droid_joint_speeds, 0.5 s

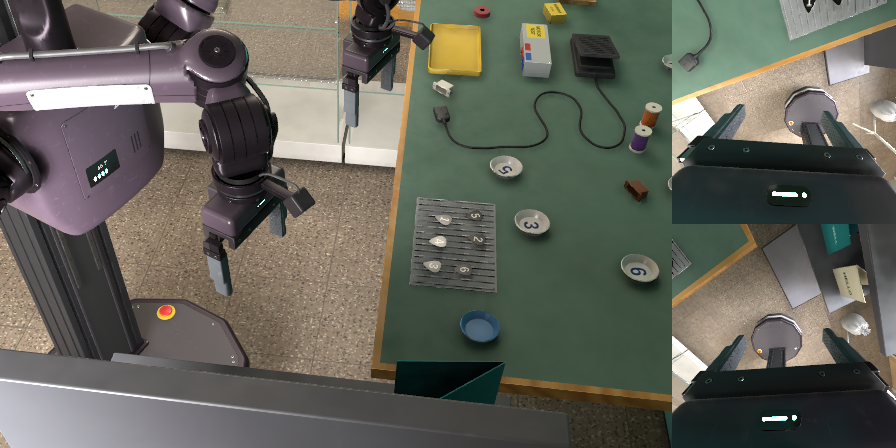R joints 151 10 -134 82 -77 62 144, 499 -113 208, 0 0 -100, 0 -100 0, 110. L joints 163 38 -147 101 -84 49 128, 442 304 173, 0 0 -100, 0 -100 0, 110. Torso joints 591. Base. Camera 939 -620 935, -37 60 -71, 86 52 -1

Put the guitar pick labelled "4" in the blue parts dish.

[0.00, 0.01, 0.00, 0.01, 0.00, 0.00, 0.00, 0.00, 0.00, 0.00, 0.01, 0.01, 0.00, 0.00, 0.01, 0.00, 0.000, 0.103, 0.218, -0.293]
